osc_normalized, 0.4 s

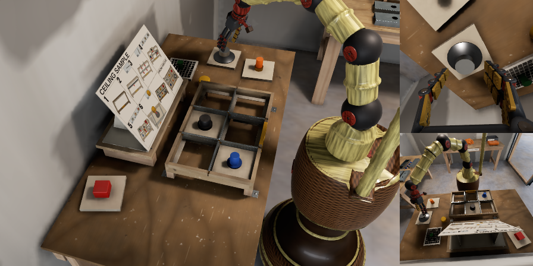R 613 -484 936, 27 -15 -95, 49 87 1, 78. Base. Camera 281 985 1978, 21 -63 -75, -96 -29 -2

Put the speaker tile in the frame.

[0.078, -0.071, -0.262, 0.004, 0.014, 0.000, -0.18, 0.000, 0.000, 0.000]
